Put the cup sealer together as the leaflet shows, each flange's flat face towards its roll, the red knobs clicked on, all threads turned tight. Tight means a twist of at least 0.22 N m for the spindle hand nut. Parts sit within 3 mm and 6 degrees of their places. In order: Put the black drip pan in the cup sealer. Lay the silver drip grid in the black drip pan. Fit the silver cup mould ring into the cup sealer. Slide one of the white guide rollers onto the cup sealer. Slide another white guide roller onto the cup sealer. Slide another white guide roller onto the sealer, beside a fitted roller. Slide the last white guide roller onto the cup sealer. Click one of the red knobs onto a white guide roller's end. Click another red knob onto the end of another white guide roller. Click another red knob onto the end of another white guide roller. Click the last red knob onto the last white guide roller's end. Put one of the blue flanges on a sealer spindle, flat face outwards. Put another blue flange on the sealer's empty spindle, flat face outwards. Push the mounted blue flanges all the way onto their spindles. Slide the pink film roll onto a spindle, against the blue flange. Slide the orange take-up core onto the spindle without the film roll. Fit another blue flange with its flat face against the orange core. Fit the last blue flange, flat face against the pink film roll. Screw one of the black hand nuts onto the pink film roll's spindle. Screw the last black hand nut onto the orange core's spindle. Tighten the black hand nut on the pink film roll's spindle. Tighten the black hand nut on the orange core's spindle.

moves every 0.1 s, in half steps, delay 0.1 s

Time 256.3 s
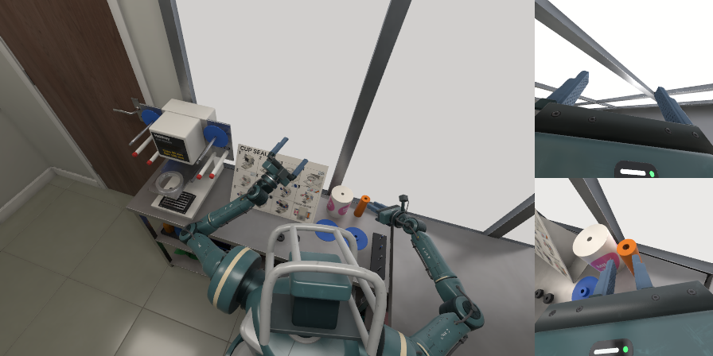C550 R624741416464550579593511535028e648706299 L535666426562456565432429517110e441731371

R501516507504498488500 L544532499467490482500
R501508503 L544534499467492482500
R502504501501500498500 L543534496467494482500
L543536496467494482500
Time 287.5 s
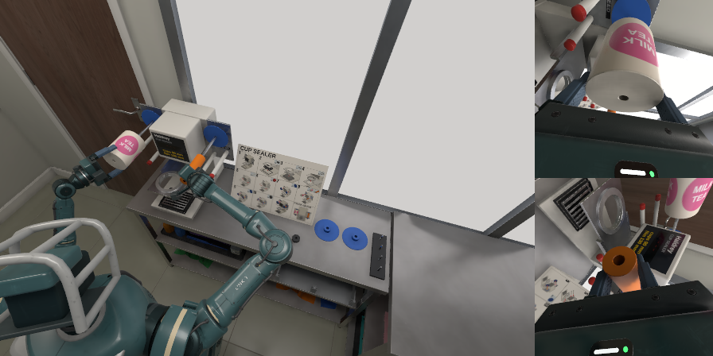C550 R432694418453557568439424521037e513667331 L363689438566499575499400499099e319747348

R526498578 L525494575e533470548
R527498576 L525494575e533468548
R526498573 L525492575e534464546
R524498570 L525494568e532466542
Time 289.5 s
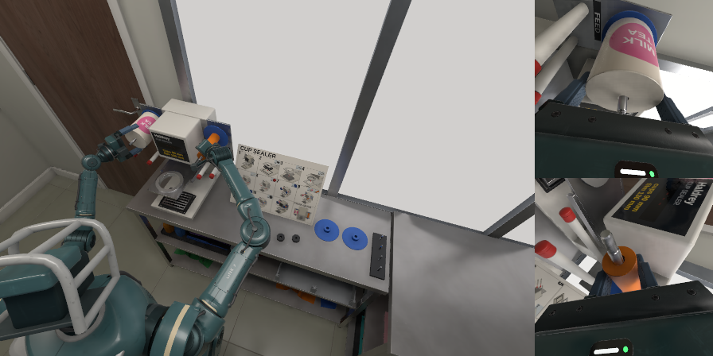C550 R441694448453557567439424521037e499675345 L372689468566499575500400499099e331734366

hold
hold
hold
hold
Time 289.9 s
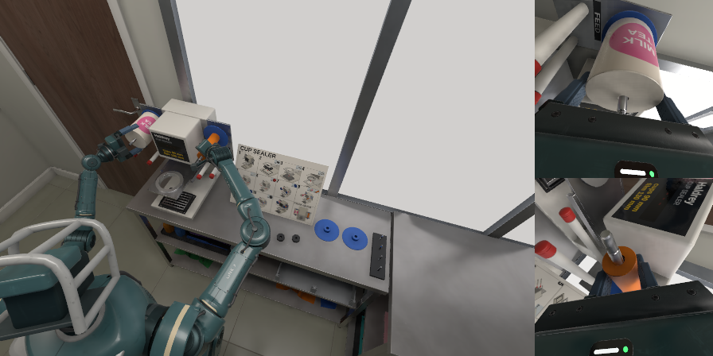C550 R441694448453557567439424521037e499675345 L372689468566499575500400499099e331734366

hold
hold
hold
hold
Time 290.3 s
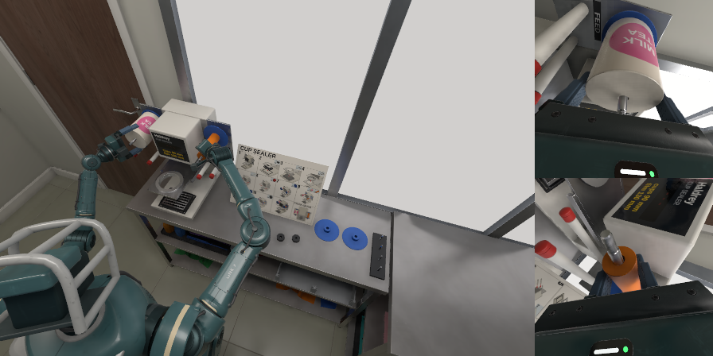C550 R441694448453557567439424521037e499675345 L372689468566499575500400499099e331734366

hold
hold
hold
hold
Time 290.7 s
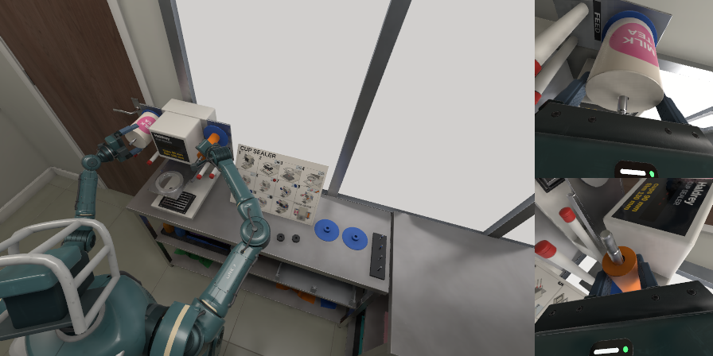C550 R441694448453557567439424521037e499675345 L372689468566499575500400499099e331734366

hold
hold
hold
hold
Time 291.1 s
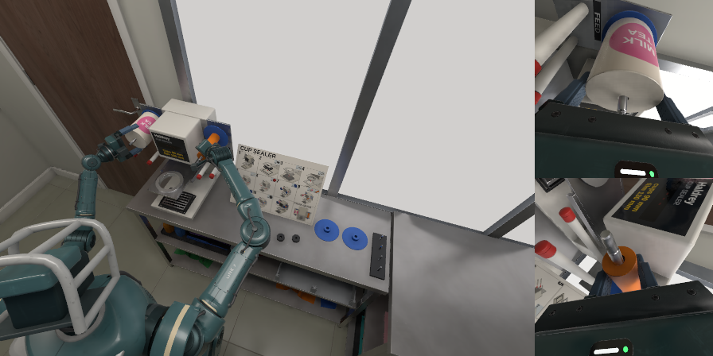C550 R441694448453557567439424521037e499675345 L372689468566499575500400499099e331734366

hold
hold
hold
hold
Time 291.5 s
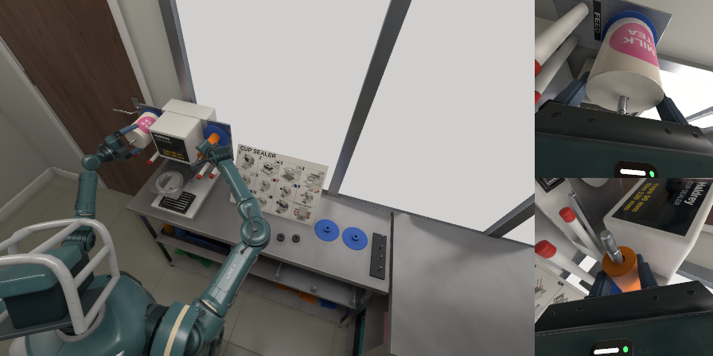C550 R441694448453557567439424521037e499675345 L372689468566499575500400499099e331734366

hold
hold
hold
R504500505502500501523 L506496506500500500511
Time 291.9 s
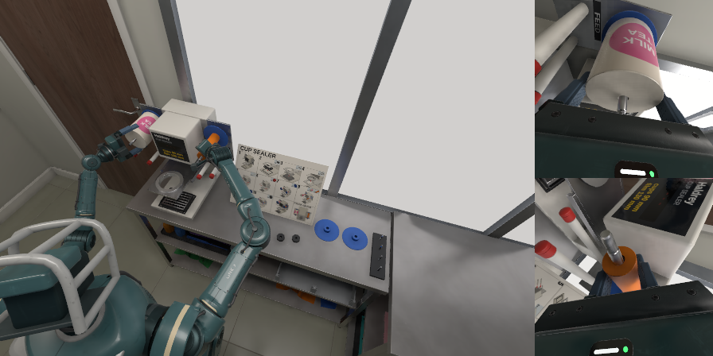C550 R441694448453557567439424521037e499675345 L372689468566499575500400499099e331734366

hold
L503502504
hold
hold
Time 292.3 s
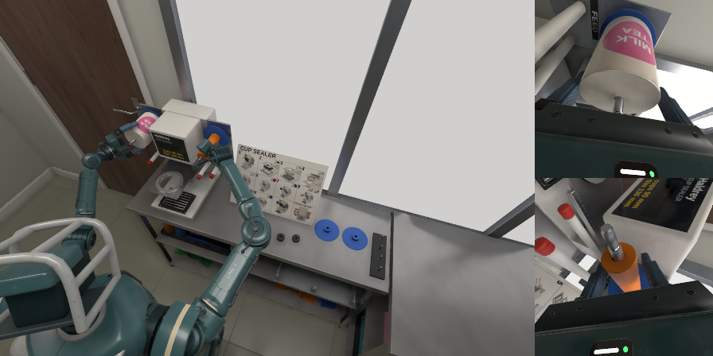C550 R442695449453556568439423521060e499675345 L373688469566499575500400500110e332733367

R505496496 L499504493
R509488487 L496502482
R519476474 L489502462
R528466461 L482502445
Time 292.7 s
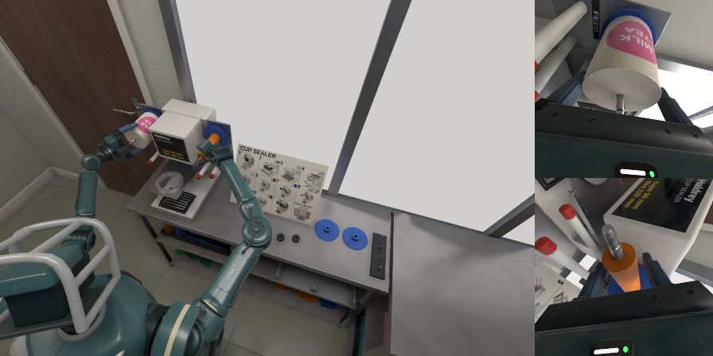C550 R443694448452556568439423521060e500674344 L372689467566499575499400499110e331734366

R536468449496500498500 L483506430497498501500e475538462
R542480443494498494500 L489508424495498502500e479538459
R544512444489498492500 L506520426486496504500
R542546448484498487490 L524530434478492507500
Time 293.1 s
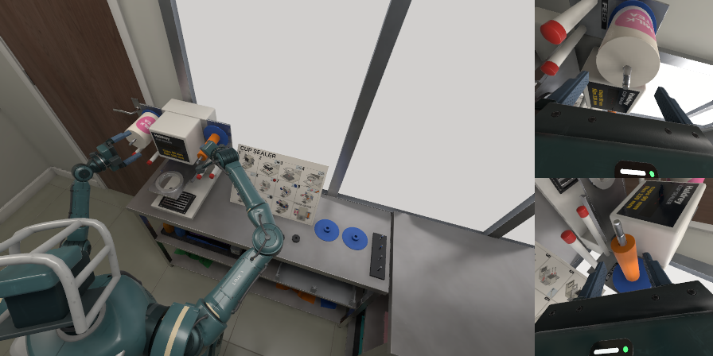C550 R451688436454559566437426523060e511671334 L369690451565502576500400502110e325743356

R538578455477496483500 L543542441472488510500
R536598458472496480500e514506487 L554548443467488512500
R530606466473496479500 L556550446465488511500
R524610472471496478500 L554550445465486511500e537506506
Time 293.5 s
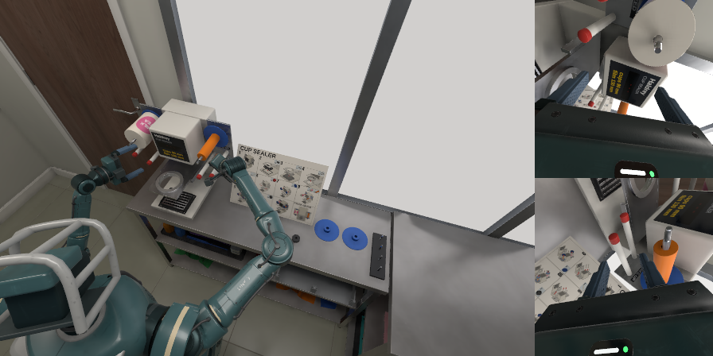C550 R458702428459573555429437531050e514673331 L377698440558520579506402521110e326746354

R515610481471496478500 L555548443467486512500e543502509
R508606489473496479500 L558548443466486513500e544498515
R504588493478498481500 L556550442464486512500e548496517
R505566496483498486500 L554548443465486511500
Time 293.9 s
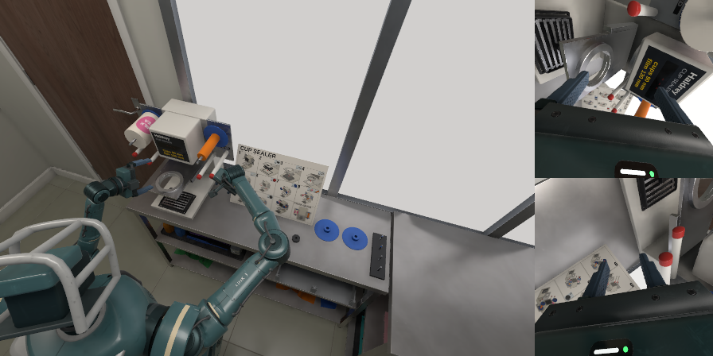C550 R462725423471588538419456540050e512676335 L389709428548544576510411545110e334747356

R504540497489498492500 L555548441465488511500
R500518500 L557548440465488511500
R500504500 L556548439466486513500
R500500500 L556546437466486513500e554486513
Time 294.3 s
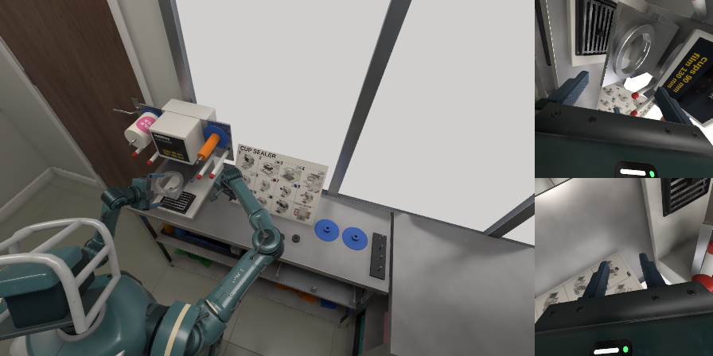C550 R463735422476593529416465542050e508678339 L401719416536566566511427567110e346746358

L558544438465488511500e499452545
L557546440465488511460e466422568
L548550444464486512460e477420560
L547552450465486511460e509440539
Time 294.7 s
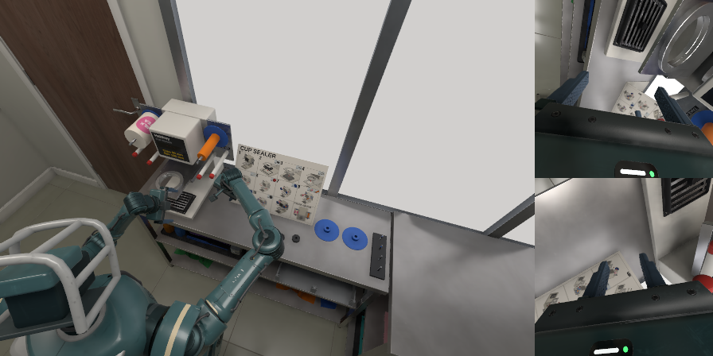C550 R463735422477593530416465542050e508679339 L413729402523583550509447584109e348736367

L546556470463486510460e523458524
L543562491463486510460e529466518
L535566519465488511500e523466517
L527570539466488509500e519458519
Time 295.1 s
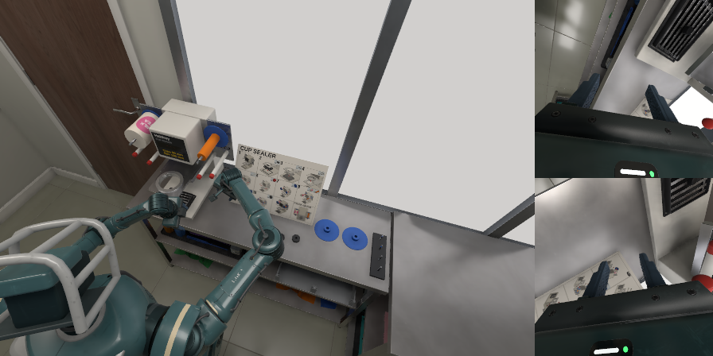C550 R463735422477593530416465542050e508678339 L423741396511595528502472596073e352726373

L519566549468488508500e523458517
L517558548474490506500e535472507
L514544537481492506500
L508530527487496502500
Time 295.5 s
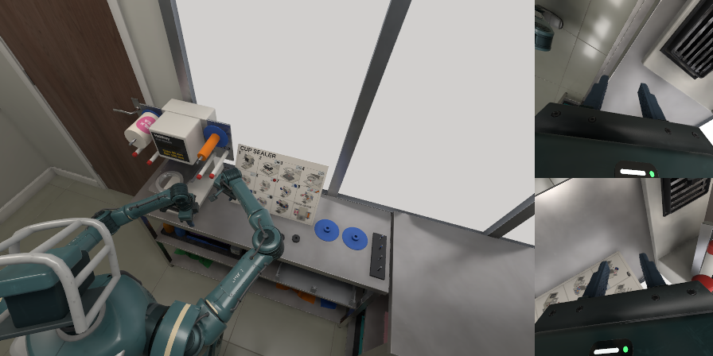C550 R463735422477593530416465542050e508678339 L428755405503600506494494600051e358718376

L505516516495498502500
hold
hold
L500500500
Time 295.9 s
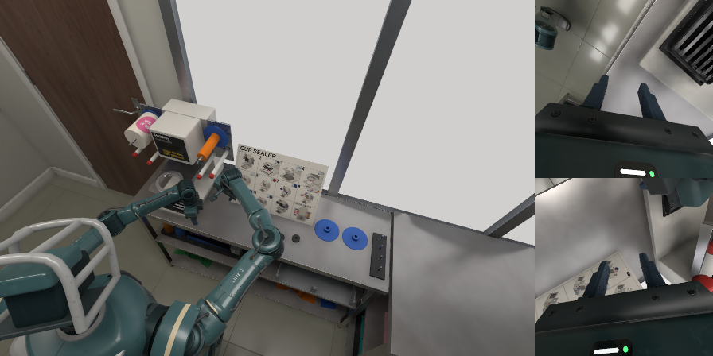C550 R463735422476593530416465542050e508678339 L429759409500600500492500600051e363717376

hold
hold
hold
hold
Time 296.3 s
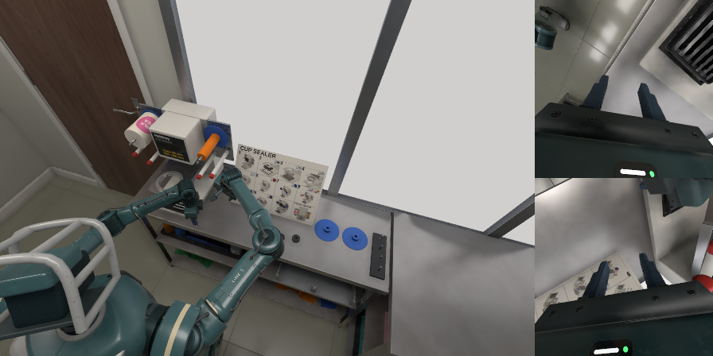C550 R463735422476593530416465542050e508678339 L429759409501600500492500600051e363718376

L500502500
R499500502 L499502502
L499502502
hold
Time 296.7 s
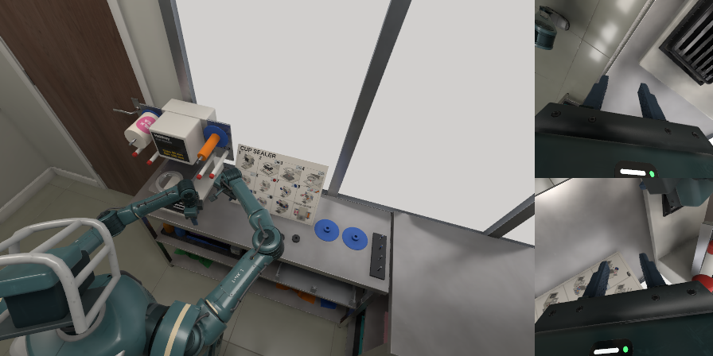C550 R463735422476593530416465542050e508678339 L429760409501600500492500600051e363718375

hold
hold
B501499499
B502497498
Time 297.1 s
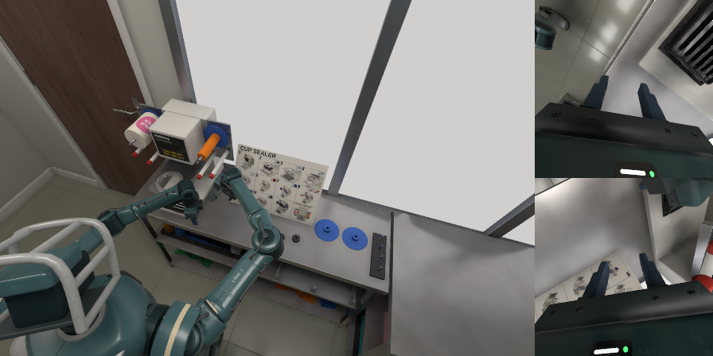C550 R462735422476593530416465542050e508678339 L429760409501600500492500600051e362718375

B504493496
B505489493
B507485490
B509482488
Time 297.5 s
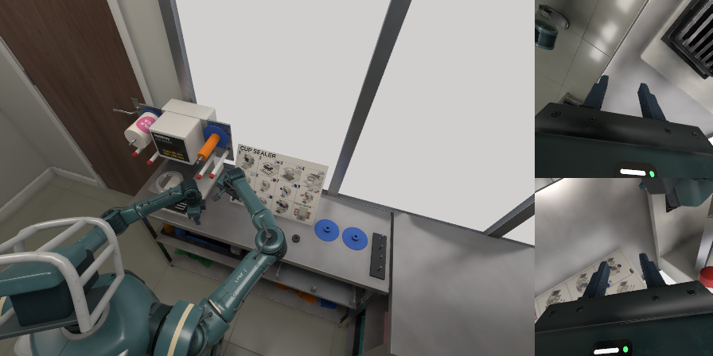C550 R467735422477593530417465543050e512678339 L433760409501600500493500600051e367718377

B512478486
R500500500498500499500 B513475484
B515472482
R500500500 B516470480
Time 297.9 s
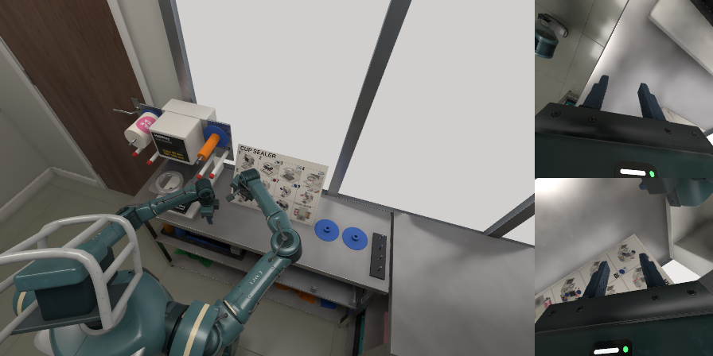C550 R482735422478593530418466547050e523678337 L448760410501600500497500600051e380718380

B517468479
B517466477
B518464476
B519462475
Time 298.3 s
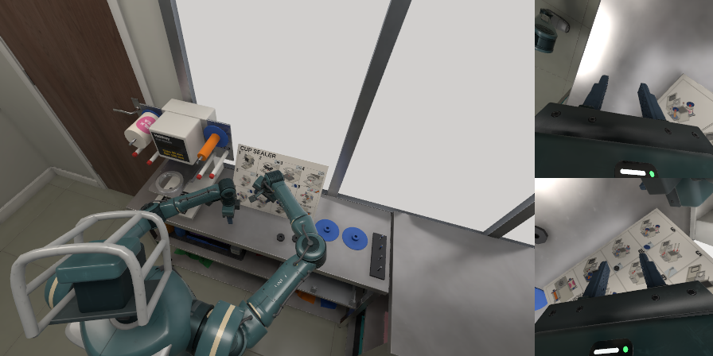C550 R506735421480593531422466552050e541678333 L471760411501600500503500600051e402718385

B520461475
B520461475
B520460474
B520460474
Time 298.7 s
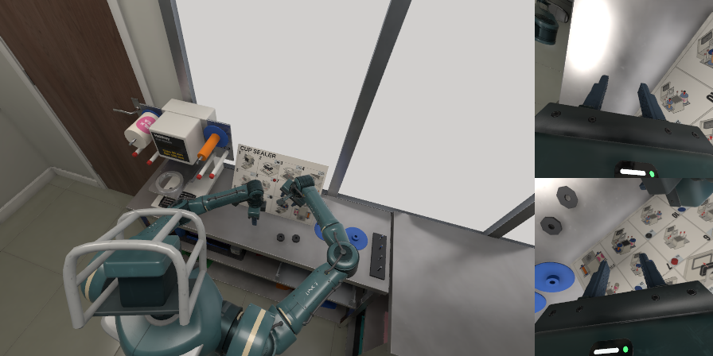C550 R535735416483593533426466558050e563678326 L499760409501600500511500599051e428718389

B520460474
B520461475
B519463476
B519464476
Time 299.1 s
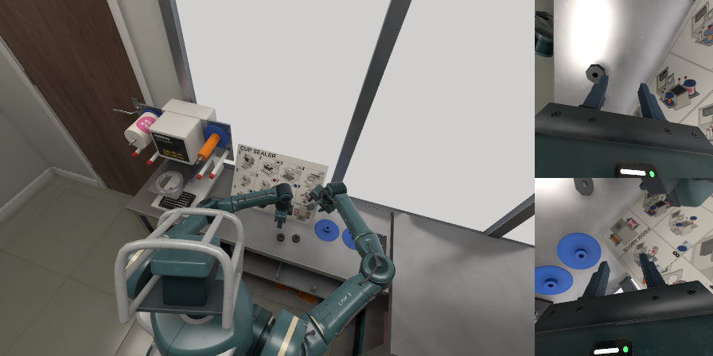C550 R563735410485593534430466563050e585678318 L527760406501600500519500598051e454718391

B518466477
L500500500498500499500 B517468479
B515470481
B514473482
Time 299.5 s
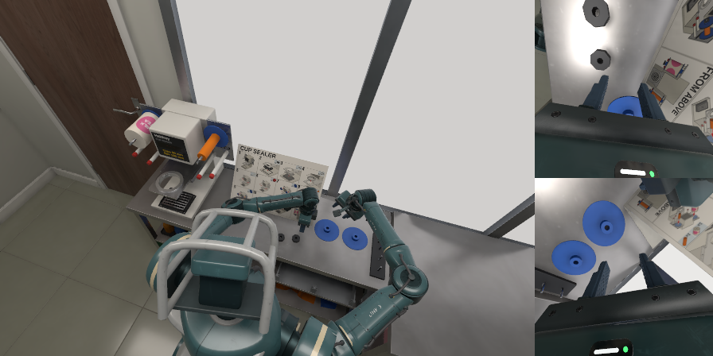C550 R588735403488593535435466568050e603678310 L552760401501600500525500597051e478718391

B512476484
B511479486
B509482489
B508486491
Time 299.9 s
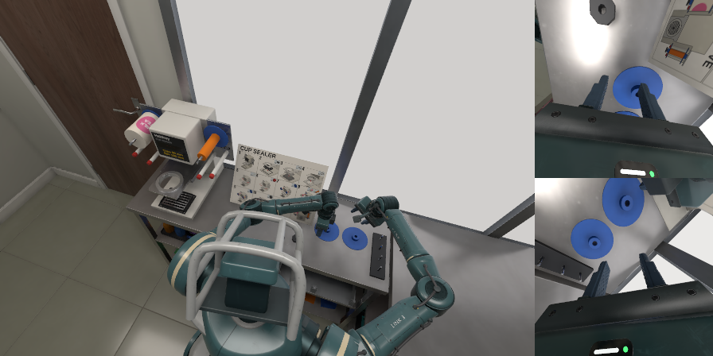C550 R605735397489593536438466571050e616678303 L569760396501600499530501595051e495718390

B505490493
B503494495
hold
hold
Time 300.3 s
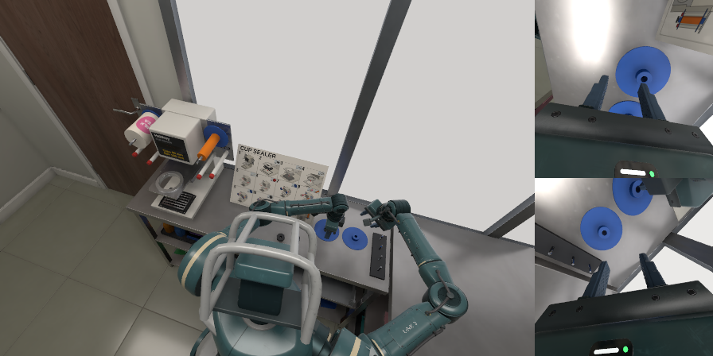C550 R613735393490593536440466572050e621678299 L577760394501600499532501595051e503718390

hold
hold
hold
hold
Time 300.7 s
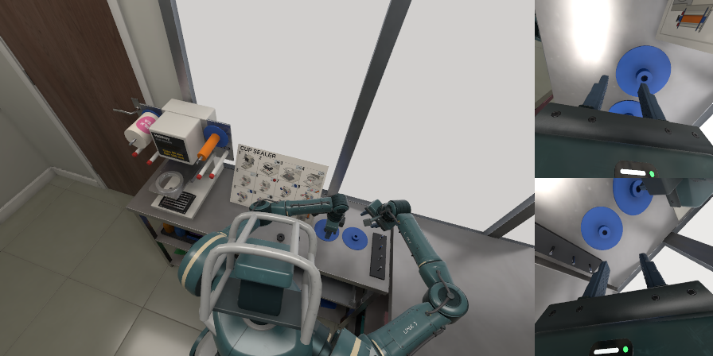C550 R613735393490593536440466572050e621678299 L576760394501600499532501595051e502718390

hold
hold
hold
hold
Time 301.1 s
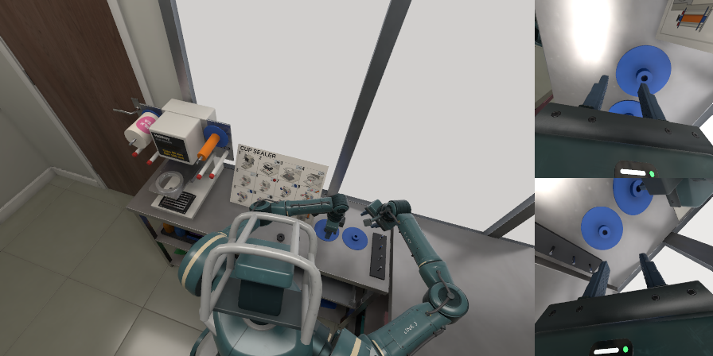C550 R613735393490593536440466572050e621678299 L576760394501600499532501595051e502718390

hold
hold
hold
hold
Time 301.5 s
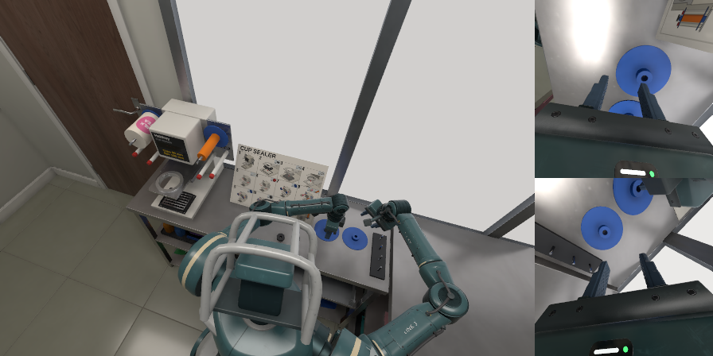C550 R613735393490593536440466572050e621678299 L576760394501600499532501595051e502718390

hold
hold
hold
hold
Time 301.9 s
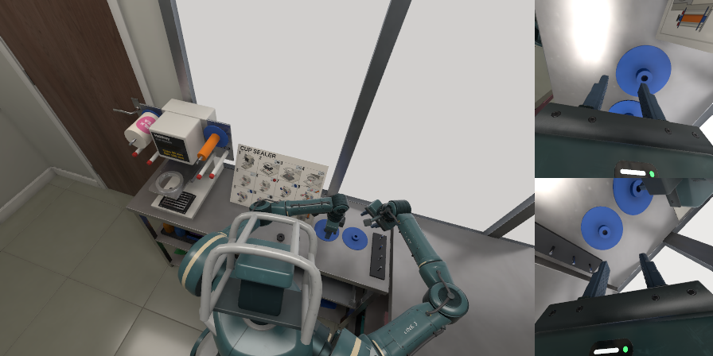C550 R613735393490593536440466572050e621678299 L576760394501600499532501595051e502718390

R500504500 L501500503
R498520499492500498500 L507500524
R496540498482498495500 L513500548500498500500
R494564499472496492500 L514500551
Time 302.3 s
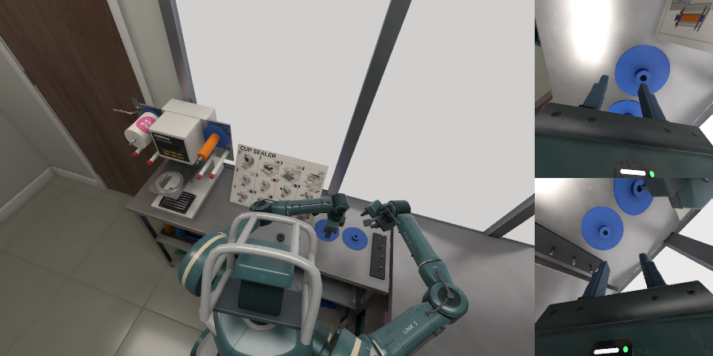C550 R613737393491594534440468573050e621679300 L577760396501600499532501595051e503717390

R492580498467496489500 L510500537
R492586498465496490500 L506500519
R492582498465496490500
R494560499474496493500
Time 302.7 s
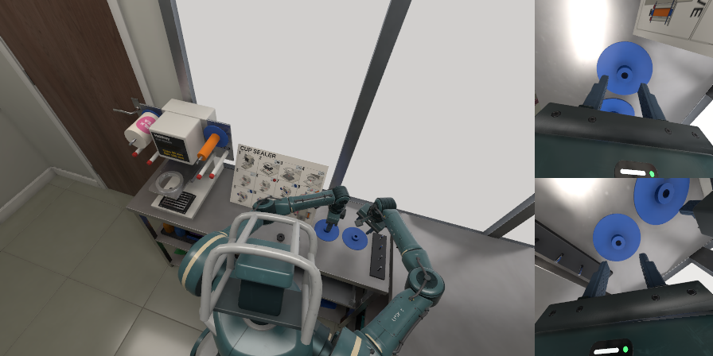C550 R611752393496599512436488576050e613684313 L579760404501600499531501595051e506714389

R496532500487498495500
hold
hold
R500500500
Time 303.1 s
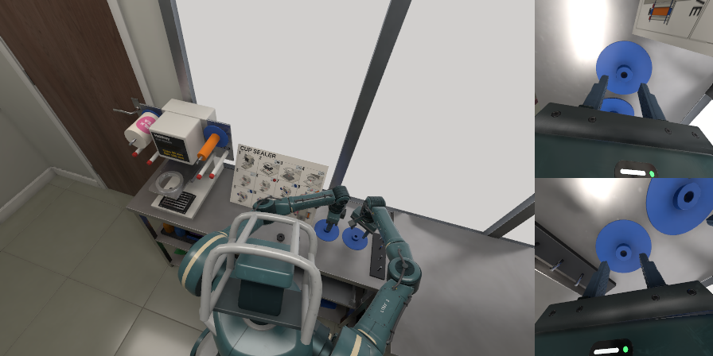C550 R610761393500600499434501575050e606689320 L579760404501600499531500595051e506714389

hold
hold
hold
hold
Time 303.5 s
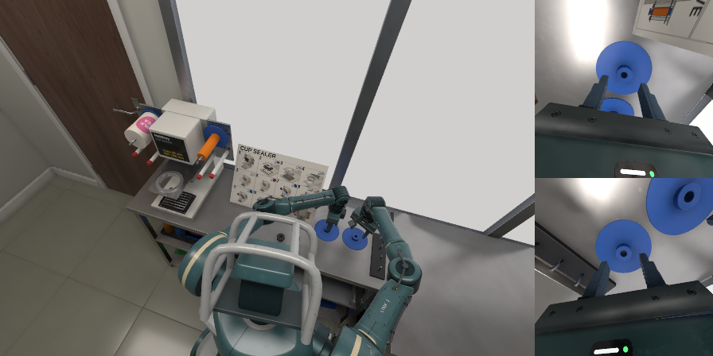C550 R610761393500600499434501575050e606689320 L579760404501600499531500595051e506714389

R503500499
hold
hold
hold
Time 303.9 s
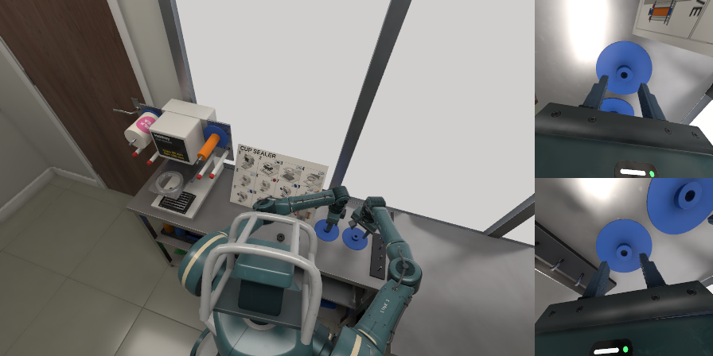C550 R610761392500600499434501576050e606689320 L579760404501600499531500595051e506714389

hold
hold
hold
hold
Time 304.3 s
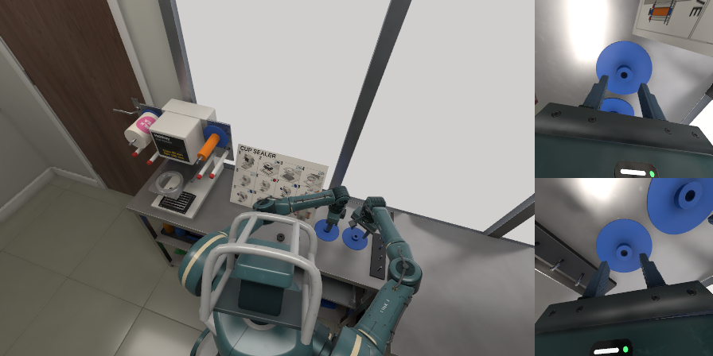C550 R610761392500600499434500576050e606689320 L579760404501600499531500595051e506714389

hold
hold
hold
hold
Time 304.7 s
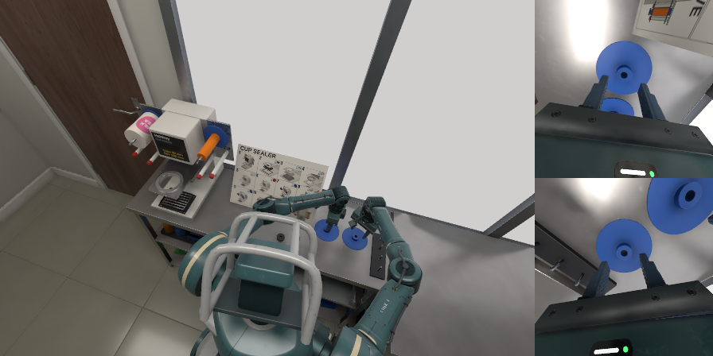C550 R610761392500600499434500575050e606689320 L579760404501600499531500595051e506714389

hold
hold
hold
R500510500 L500510500
